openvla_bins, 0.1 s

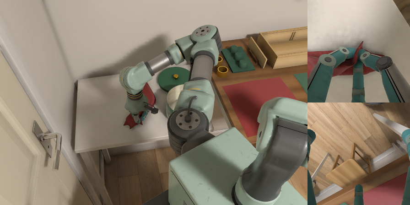R 464 165 799, 4 66 75, -49 -64 59, 142, tips 0 -82 147, 71 41 147, -71 41 147. L -63 70 1086, 4 66 75, -10 75 -65, 0, tips 0 4 148, 10 -7 149, -6 -4 149. Base. Camera 884, -4 -66 -75

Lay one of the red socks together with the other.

128 128 128 128 128 128 255 128 128 128 128 128 128 128 128 128 127 127 128 128 128 128 34 128 128 128 128 128 128 128 128 128 128 128 128
